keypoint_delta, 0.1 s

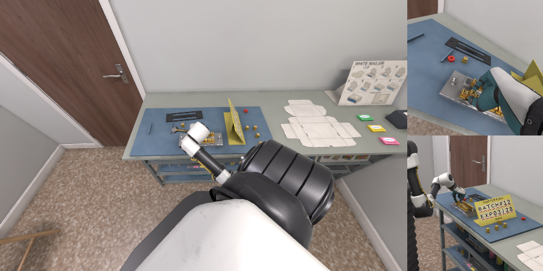R -66 625 454, -17 98 1, 1 -1 100, 4, tips 15 32 124, 16 58 125, 7 45 63, -10 43 56, -22 42 51. Base. Head -46 53. Camera 1548, 0 80 60, 100 0 0

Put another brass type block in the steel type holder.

R501507500500499505500499496t502512497i502489496m500499501r500499500l501499501 B500500500
